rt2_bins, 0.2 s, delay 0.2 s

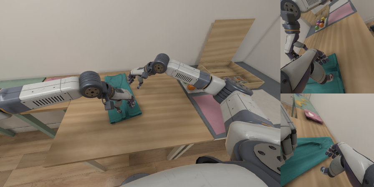R 585 -136 85, 8 18 -98, 78 60 18, 45, tips 15 17 124, 21 77 125, 4 77 125, -13 77 122, -28 79 109. L 434 -48 72, -3 1 -100, -29 96 2, 45, tips 15 -17 124, 21 -77 125, 4 -77 125, -13 -77 122, -27 -79 110. Base. Head -18 46. Camera 127 -25 492, 66 -22 -72, -31 -95 0

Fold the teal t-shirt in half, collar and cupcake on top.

0 114 131 125 128 132 119 135 128 128 128 128 128 128 128 128 128 128 128 128 128 128 128 129 136 126 125 131 152 134 128 128 128 128 128 128 128 128 128 128 128 128 128 128 128 128 128 128 128 128
